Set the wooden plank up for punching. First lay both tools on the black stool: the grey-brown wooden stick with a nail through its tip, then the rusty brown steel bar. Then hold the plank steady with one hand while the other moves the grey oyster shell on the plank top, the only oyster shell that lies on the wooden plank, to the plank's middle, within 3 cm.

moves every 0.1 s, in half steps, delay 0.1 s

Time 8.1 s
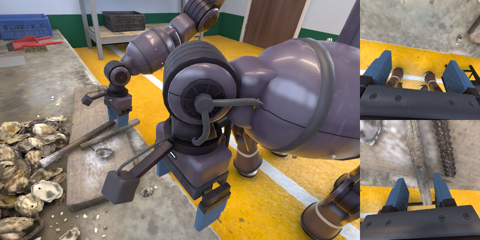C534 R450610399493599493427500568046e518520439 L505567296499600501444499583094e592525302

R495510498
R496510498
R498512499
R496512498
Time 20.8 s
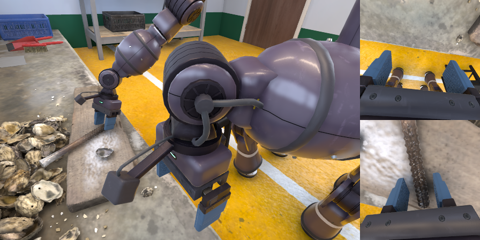C534 R434618402481594471416500554045e503514430 L505568296499600501444499583094e592525302

R503508499
hold
hold
R499500502500500500460
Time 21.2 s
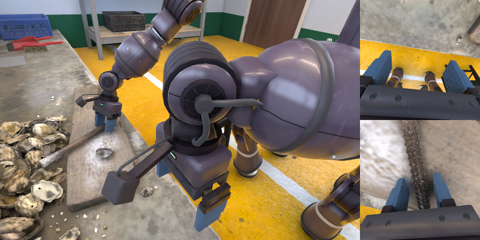C534 R434619402481594471416500554045e503514427 L505568296499600501444499583094e592525302

R499500502500500500460
R500500500500500500460
R500500500500500500460
hold
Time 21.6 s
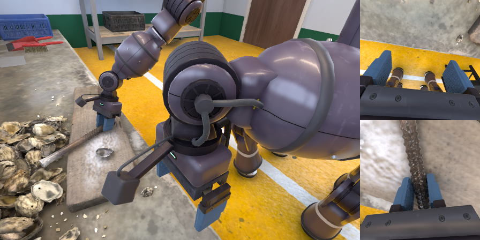C534 R434619402481594471416500554021e503514427 L505568296499600501444499583094e592525302

hold
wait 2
R507500510
R515500525
R526500540
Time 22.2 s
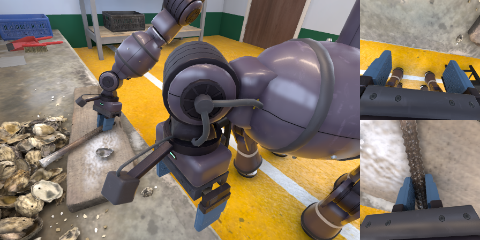C534 R435619403481594471416500554021e503514428 L505568296499600501444499583094e592525302

R530500549
R531500552
R533500553
R534498551
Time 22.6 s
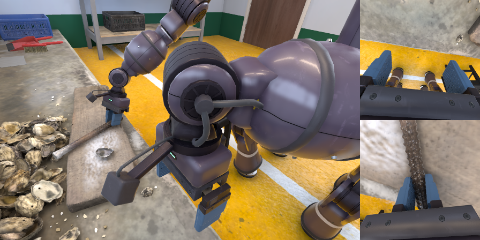C534 R441620412481594471416500554021e510515440 L505568296499600501444499583094e592525302

R532498550
R523498541
R516498527500502500517
R509498515
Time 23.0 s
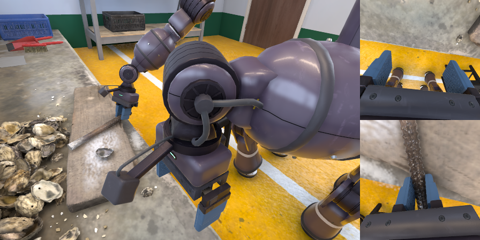C534 R447620422482594471416500554021e516515450 L505568296499600501444499583094e592525302

R504498506
hold
R501502498
R492500488503500499500
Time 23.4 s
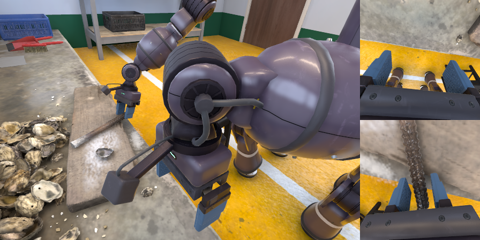C534 R448619424481594471416500555038e517515452 L505568296499600501444499583094e592525302

R485498475
R472496456503500497500
R465498442504500495500
R456500432506498496500
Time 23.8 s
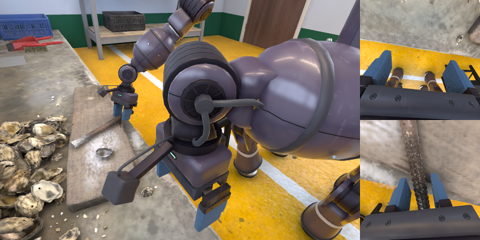C534 R445619419482595473416500555038e514515448 L505568296499600501444499583094e592525302

R460506438506500496500
R469506453503500497500
R481506469503500497500
R491502487
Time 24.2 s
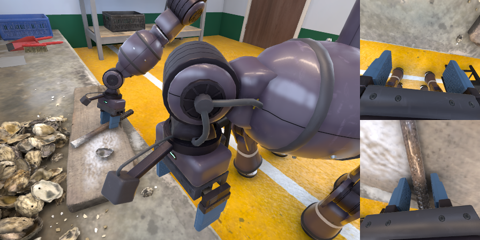C534 R437620407485596476416501555038e504514431 L505568296499600501444499583094e592525302

R497502492
hold
R500500500500500500462
hold
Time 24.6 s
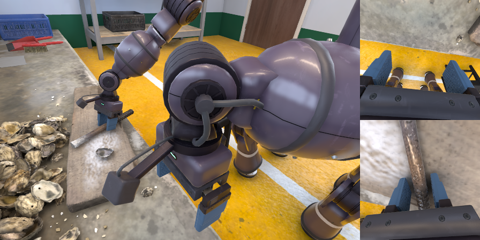C534 R436620405485596477416500555038e502514428 L505568296499600501444499583094e592525302

hold
hold
hold
hold
hold
